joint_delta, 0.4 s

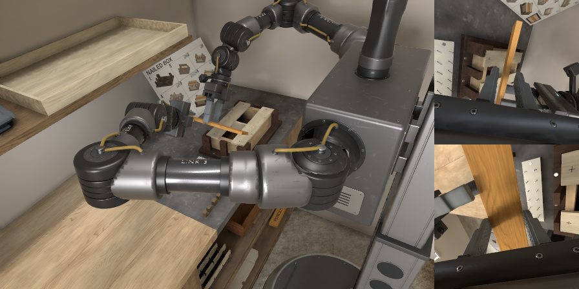R joints 105 25 -104 105 -44 16 -4, 512 -17 1005, -2 57 -82, 3 -82 -57, 52. L joints 95 36 -99 107 -27 6 -9, 565 27 1020, 20 -80 -56, 1 -57 82, 26. Torso joints 705. Base. Camera -36 672 1589, 48 -62 -62, -83 -56 -9

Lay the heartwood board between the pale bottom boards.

R497531493529468461587490 L498544488538519498359500 B500500500
